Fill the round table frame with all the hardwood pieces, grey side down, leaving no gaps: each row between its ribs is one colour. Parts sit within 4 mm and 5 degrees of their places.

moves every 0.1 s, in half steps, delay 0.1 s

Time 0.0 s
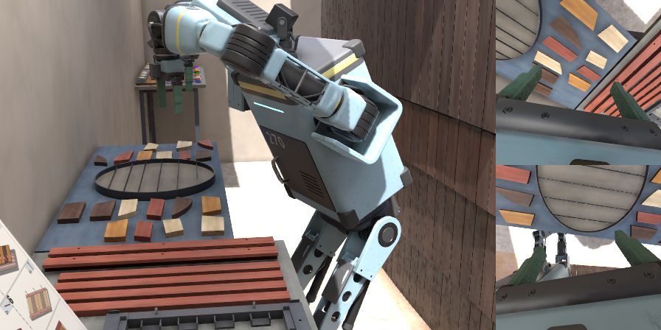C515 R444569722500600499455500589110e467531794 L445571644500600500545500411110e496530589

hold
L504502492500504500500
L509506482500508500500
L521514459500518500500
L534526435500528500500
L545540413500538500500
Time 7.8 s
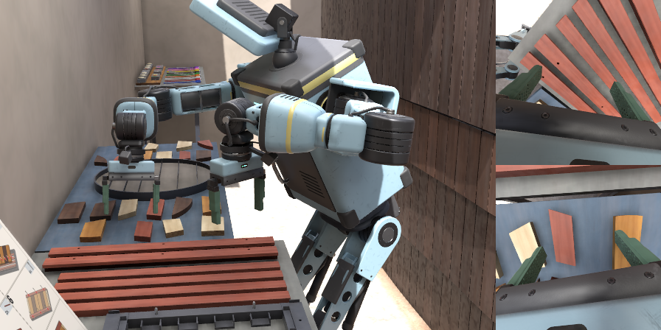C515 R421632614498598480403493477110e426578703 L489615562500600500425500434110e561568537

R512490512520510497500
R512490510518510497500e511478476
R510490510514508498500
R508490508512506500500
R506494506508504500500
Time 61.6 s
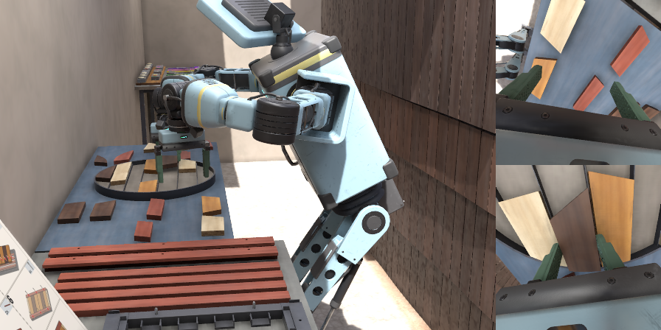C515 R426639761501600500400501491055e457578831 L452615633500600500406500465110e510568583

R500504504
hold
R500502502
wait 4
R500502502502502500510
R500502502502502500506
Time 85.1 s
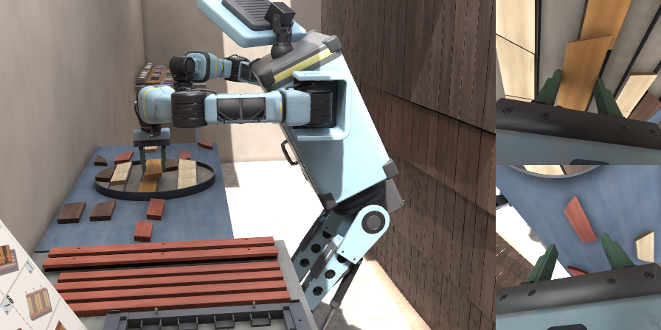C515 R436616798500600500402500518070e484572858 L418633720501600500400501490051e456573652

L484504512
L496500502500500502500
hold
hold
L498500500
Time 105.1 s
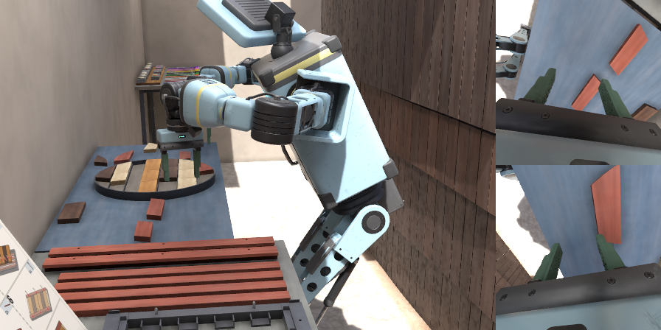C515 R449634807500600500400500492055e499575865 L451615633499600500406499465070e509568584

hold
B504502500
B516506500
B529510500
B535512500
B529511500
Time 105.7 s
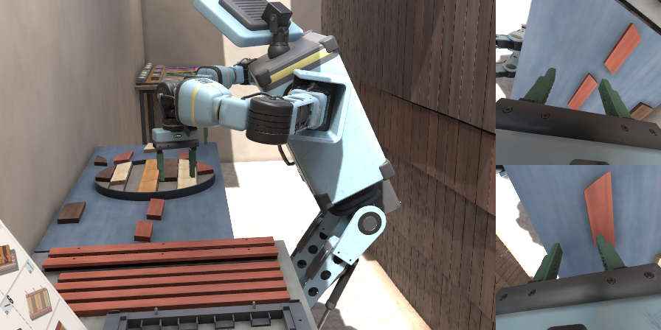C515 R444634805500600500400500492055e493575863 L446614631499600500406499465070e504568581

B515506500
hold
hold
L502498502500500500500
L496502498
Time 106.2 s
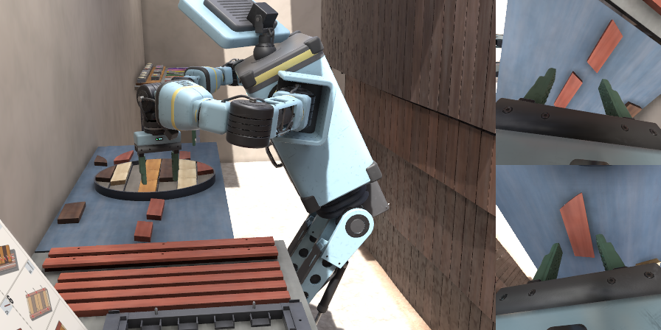C515 R436634801500600501400500492055e486575859 L438614627499600500406499465070e496568577

hold
hold
hold
hold
hold
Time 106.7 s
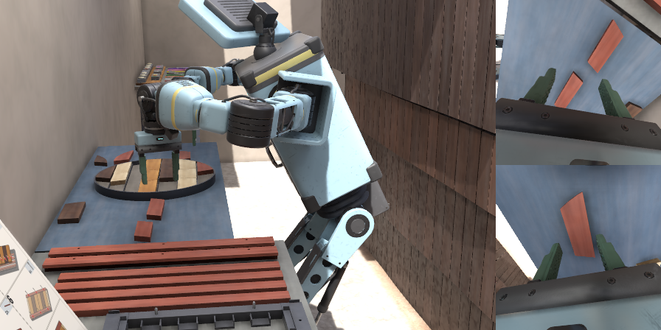C515 R436634801500600501400500492055e486575859 L438615627500600500406500465070e496568577

R498516498
R498532496500498500500
R498540496
R498538498
R498528498
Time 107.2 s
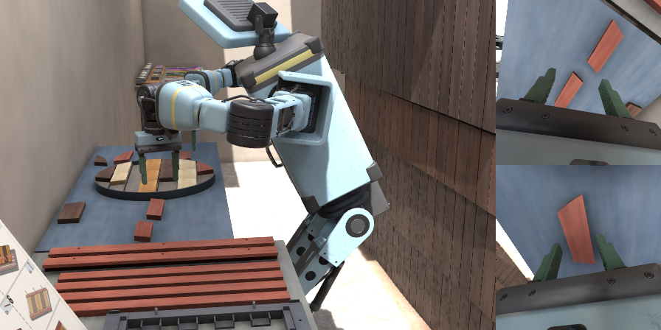C515 R435640800500600501400500491055e485576859 L438615627500600500406500465070e496568577

R500516500
hold
R500502500
hold
R500500500500500500476
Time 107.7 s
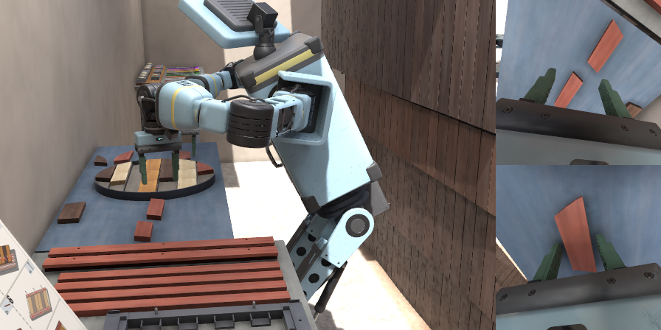C515 R435644800500600501400500491055e484578858 L438615627500600500406500465070e496568577

hold
hold
hold
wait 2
R500490500
R500478500
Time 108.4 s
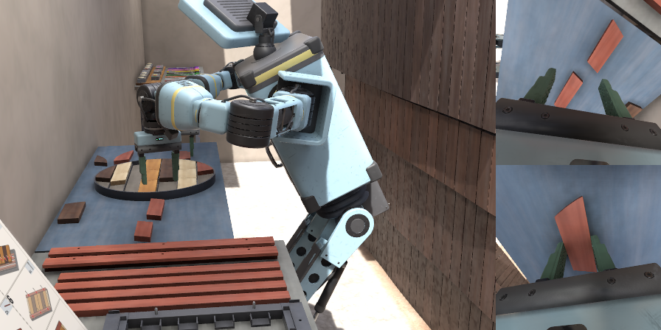C515 R435644800500600501400500491040e484578858 L438615627500600500406500465070e496568577

R498462498500502500500
R496452496500508500500
R490456488500524500500
R483470479500542500500
R473486467500566500500
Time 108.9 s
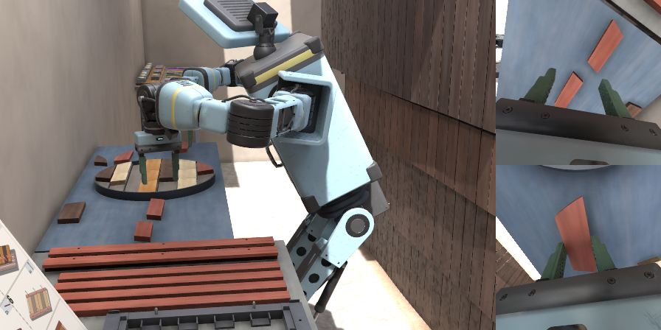C515 R434634798500600501400500504040e483576858 L438615627500600500406500465070e496568577

R465496459500584500500e445496474
R463500453500592500500e443496472
R461500453500596500500e443500468
R460502451500600500500e445504466
R461500453500600502500e449502464
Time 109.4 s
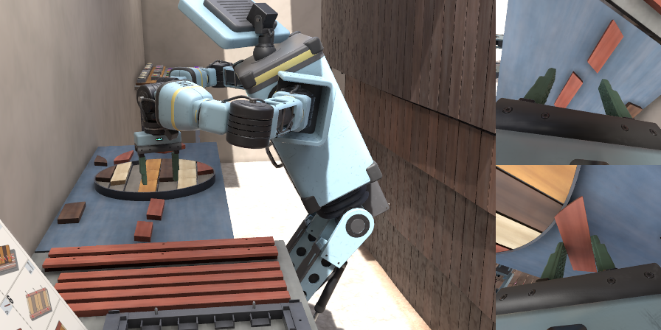C515 R425633788500600501427500569040e469575851 L438615627500600500406500465070e496568577

R460500451500600502500e449502460
R460500451498600500500e451502458
R460498451498600500500e455502459
R461498453500600502500e457502457
R461500453500598502500e459504455
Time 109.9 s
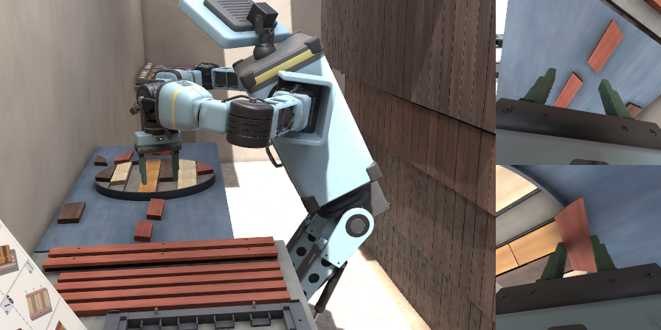C515 R414633773501600500520500598040e456576840 L438615627500600500406500465070e496568577

R460500451500598502500e461502453
R460504451498600500500e465504455
R461504453498598500500e464504451
R465508459500590500500e471506457
R471508465500576502500e477506463
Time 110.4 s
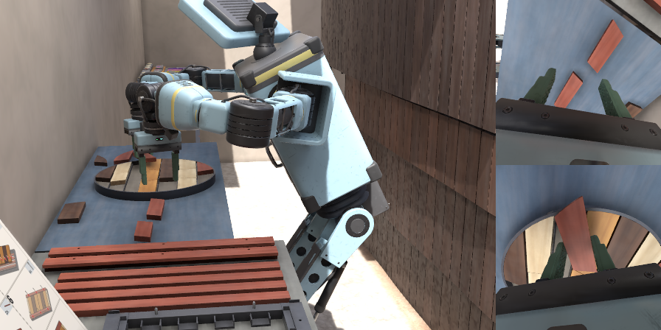C515 R404634761501600500586500551040e445577827 L438615627500600500406500465070e496568577

R479508475500554502500e483506471
R486506484500534500500e492504484
R494504492500516500500
hold
hold
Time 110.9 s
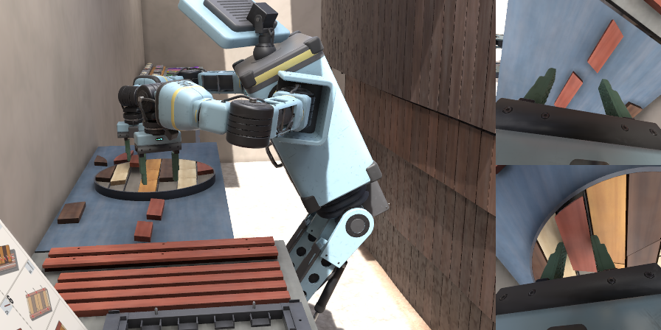C515 R399636755500600500600500509040e441578820 L438615627500600500406500465070e496568577

hold
R502506502
R504512504500502500500
R502518504
R500518502
R500512504
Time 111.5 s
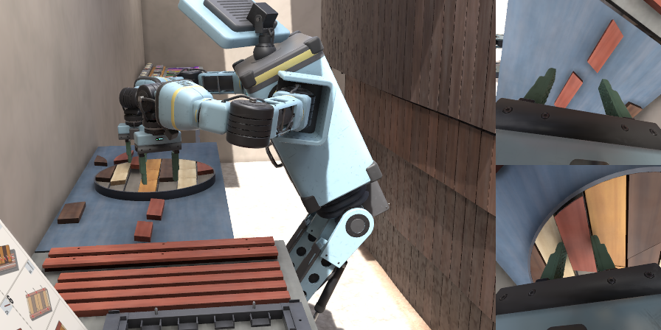C515 R400638756500600500600500508040e442579821 L438615627500600500406500465070e496568577

R498506506
R498504504
R500504500
hold
hold
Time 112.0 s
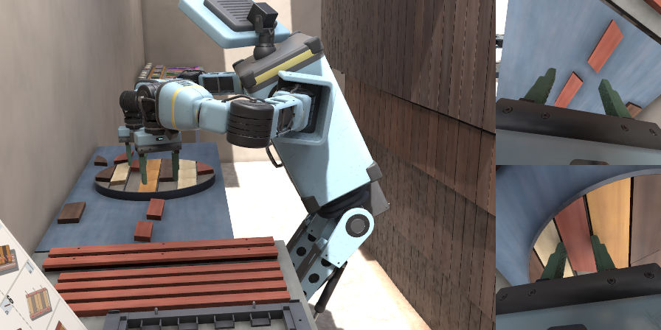C515 R399640757500600500600500508040e442580821 L438615627500600500406500465070e496568577

hold
R500502500500500500510
R500502500500500500507
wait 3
R500496500
R500490502
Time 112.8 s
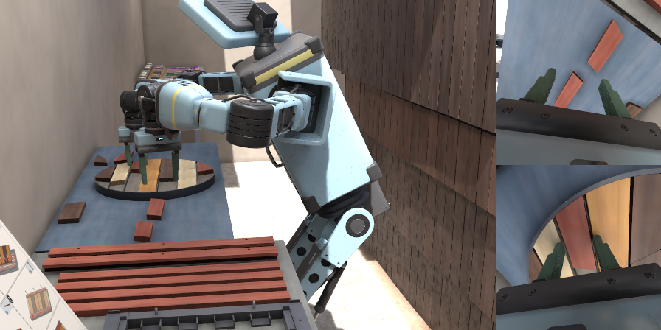C515 R399640756500600500600500508047e442580821 L438615627500600500406500465070e496568577

R498480504
R496474508500500500519
R487476524
R475484545
R464494569500502500500e517490527
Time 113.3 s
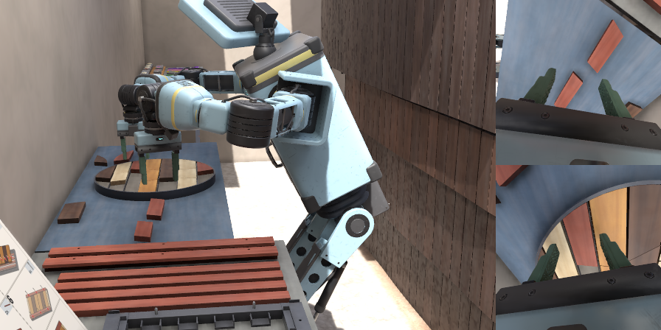C515 R397635760500600500600500508066e442578822 L438615627500600500406500465070e496568577

R455498589
R449504600500504500500
R447512600500504500500
R451522592
R459528581500502500500
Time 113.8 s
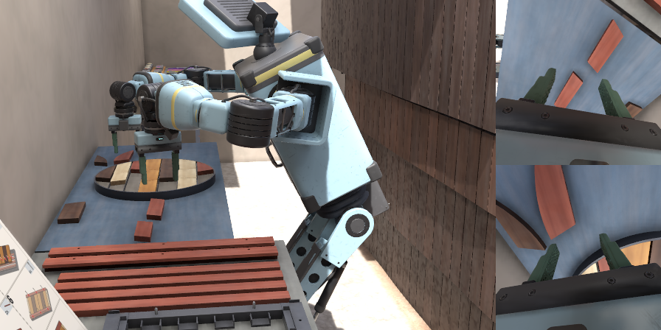C515 R385636785501600500600499506066e447578829 L438615627500600500406500465070e496568577

R472524557e500502502
R483516535500502502500
R490506514
hold
hold
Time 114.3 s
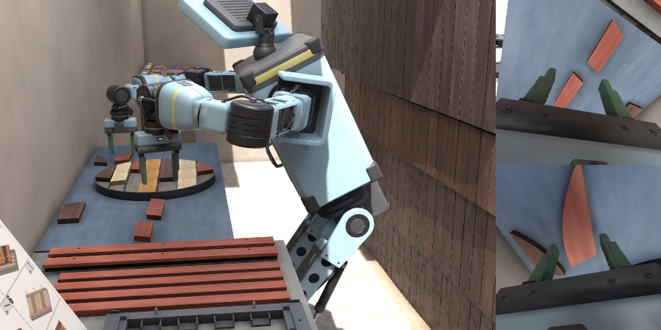C515 R379641796500600500600500504066e448579830 L438615627500600500406500465070e496568577

hold
R500512498
R500520498502500500500
R500520498
R500512500
R500506500
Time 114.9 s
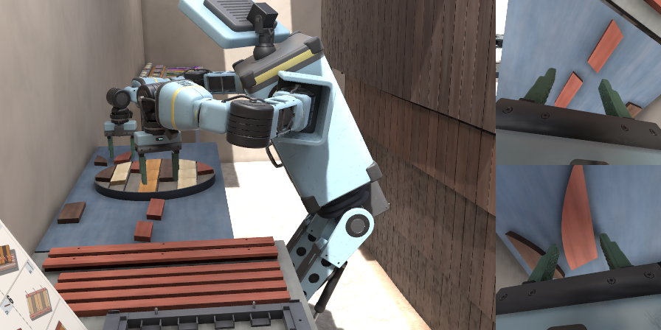C515 R379644795500600501600500504066e447581830 L438615627500600500406500465070e496568577

hold
R500500500500500500477
hold
hold
hold
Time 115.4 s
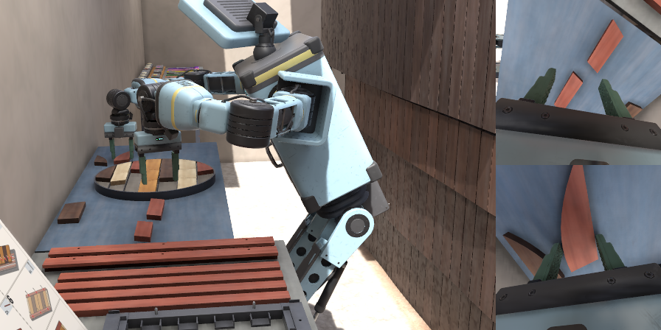C515 R379644795500600501600500504051e447581830 L438615627500600500406500465070e496568577

hold
R500500500500500500491
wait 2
R500490500
R500478500500498500500
R502460498500496500500
R508450494500492500500
R521456479500476500500
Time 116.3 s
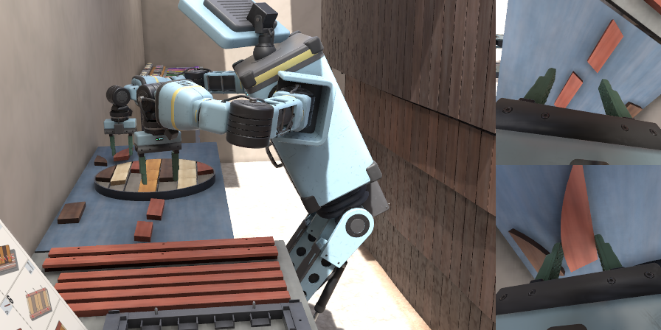C515 R379640795500600501600500506051e448579830 L438615627500600500406500465070e496568577

R539472465500456498500
R560486448500434498500e515490518
R576494436500416500500e515492518
R584500425500406500500e510500512
R588502423500402498500e504502506
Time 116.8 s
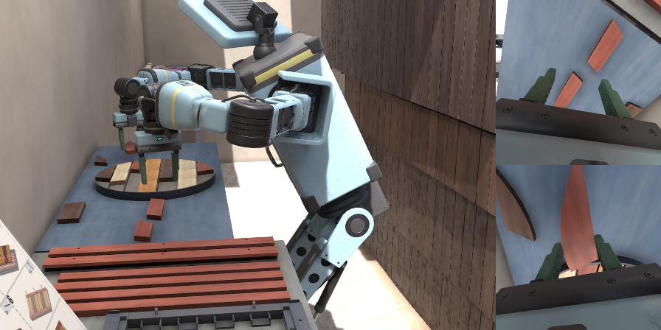C515 R391633784499600500586500552051e451576834 L438615627500600500406500465070e496568577

R588502421500400498500e496500496
R588500423500400498500e492500490
R588500421500400498500e485500482
R588502423500400498500e479502473
R588502423500400498500e475502467
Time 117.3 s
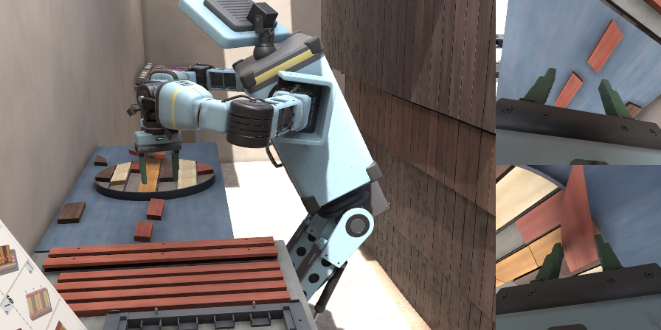C515 R415633764500600500510500599051e450576833 L438615627500600500406500465070e496568577

R586500423500400498500e471502461
R586500423498400498500e466502449
R586500423498402498500e464502441
R586502423500402500500e462502429
R584504425500402500500e461504419
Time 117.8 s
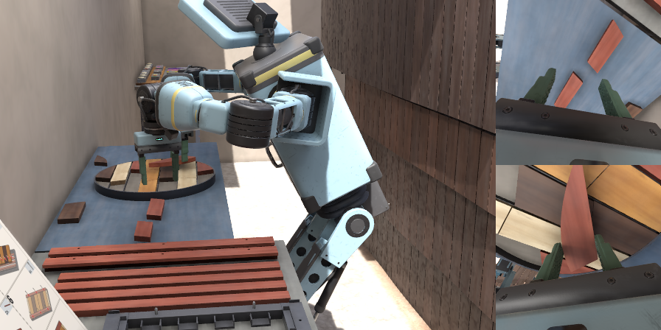C515 R436633745500600499432501573051e441577821 L438615627500600500406500465070e496568577

R576508434500412500500e468506421
R566510444498424500500e476508427
R547508459498446500500e484504444
R529508475500466500500
R512502490500484500500
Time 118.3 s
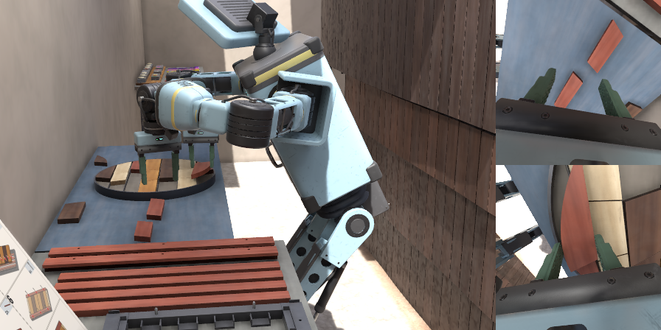C515 R458635726500600499400500498051e434578801 L438615627500600500406500465070e496568577

hold
R500500500
hold
hold
R498502498504502500500
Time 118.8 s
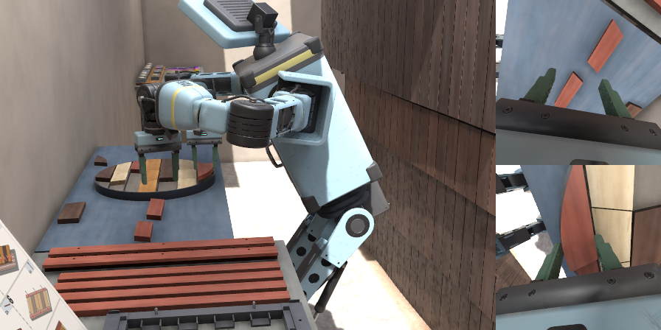C515 R459635725500600499400500491051e433578798 L438615627500600500406500465070e496568577

R496504498508502500500
R498506498508502500500
R500508498
R502508498
R502504496498500500500
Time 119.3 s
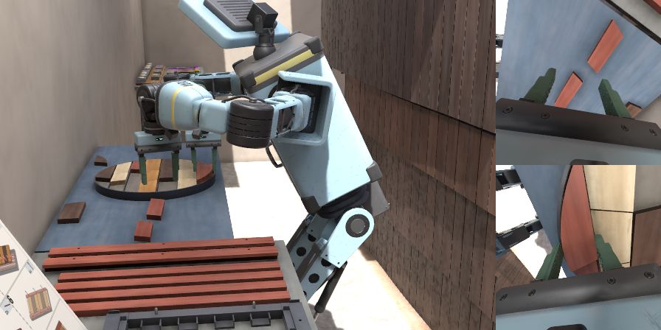C515 R459637725500600504400501492051e433579795 L438615627500600500406500465070e496568577

R502506496494500500500
R500510498490500498500
R500512502492500498500
R502512504
R502508502
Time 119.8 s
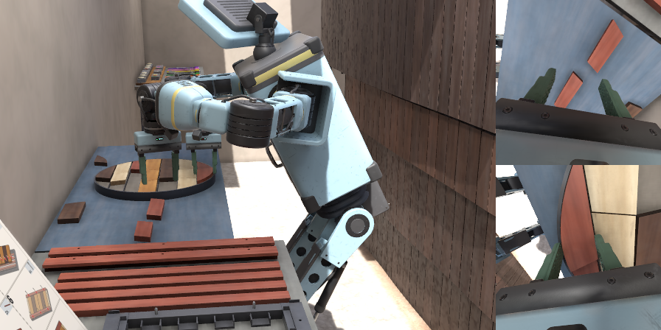C515 R459639724501600498400501492051e433581798 L438615627500600500406500465070e496568577

hold
hold
hold
R500504500500500500510
R500504500500500500507
hold
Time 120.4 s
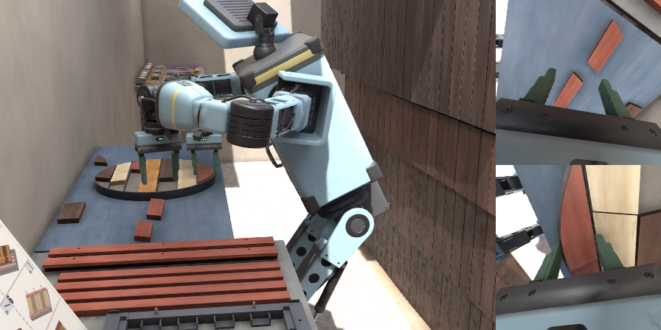C515 R459639724500600498400500492059e433581798 L438615627500600500406500465070e496568577

hold
R500500500
R500496500
R498488502
R498476506
R491474518500500500503
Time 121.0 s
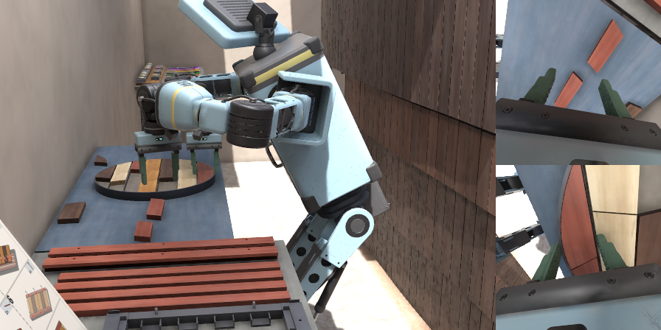C515 R459639724501600498400500492057e433581798 L438615627500600500406500465070e496568577

R479482539
R464490567500502498500
R451494594500504500500
R441496610
R438498618502504500500e572486618
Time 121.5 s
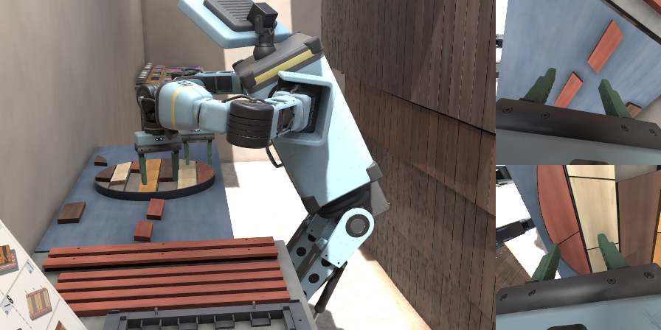C515 R452634738501600498400501493060e439578816 L438615627500600500406500465070e496568577

R438500620502504500500e582486611
R436500618500504500500e583492593
R436500620e583496579
R438500620502502500500e574496562
R438500620502504502500
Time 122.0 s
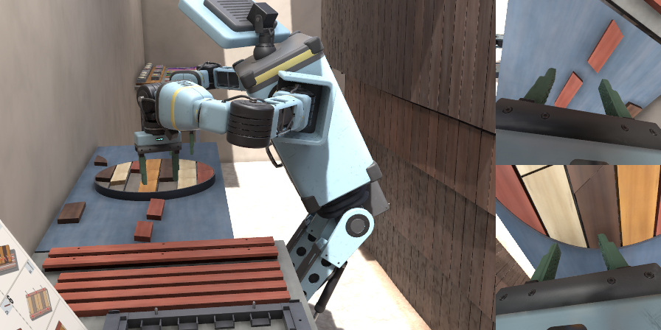C515 R434634771501600499400501496060e460576844 L438615627500600500406500465070e496568577

R436500620
R434500620502504500500
R436500620
R436504620502502502500
R434508620502504502500e514496508
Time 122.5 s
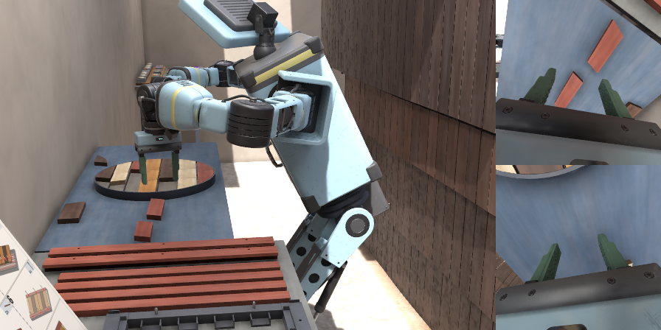C515 R417634804501600500400501500060e475575854 L438615627500600500406500465070e496568577

R438516614e500498500
R443524602502502502500e494504496
R454528577502502502500e486506492
R470520549
R483512525
